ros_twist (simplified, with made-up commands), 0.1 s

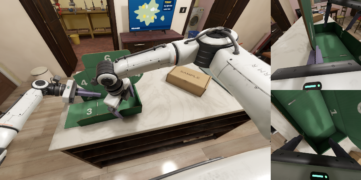R 451 -48 919, 18 -20 -96, 73 -63 27, 120. L 579 99 910, 0 -90 -43, -100 0 0, 3. Base. Head -14 46. Camera 148 -20 1345, 68 -17 -72, -25 -97 0

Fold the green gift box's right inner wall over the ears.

right_twist: {linear: {x: -0.001, y: -0.009, z: 0.054}, angular: {x: 0.00, y: 0.00, z: 0.00}}
right_gripper: {position: 0.120}
left_twist: {linear: {x: 0.000, y: 0.000, z: 0.000}, angular: {x: 0.00, y: 0.00, z: 0.00}}
left_gripper: {position: 0.000}
cmd_vel: {linear: {x: 0.000, y: 0.000}, angular: {z: 0.00}}
head: {pan: 0.00, tilt: 0.00}
